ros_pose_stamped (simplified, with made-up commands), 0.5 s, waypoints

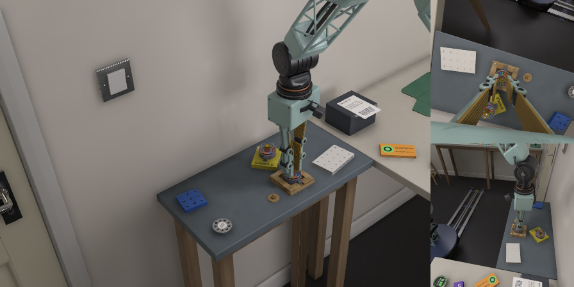R 890 -144 60, 0 0 -100, -15 99 0, 23. Camera 70 636 990, 67 -43 -60, -58 -81 -7
pose: {position: {x: 0.8903, y: -0.1441, z: 0.0603}, orientation: {x: 0.076, y: -0.997, z: -0.001, w: 0.001}}
gripper: {position: 0.0227}

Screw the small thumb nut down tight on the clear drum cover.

pose: {position: {x: 0.8903, y: -0.1441, z: 0.0603}, orientation: {x: 0.461, y: -0.887, z: -0.001, w: -0.001}}
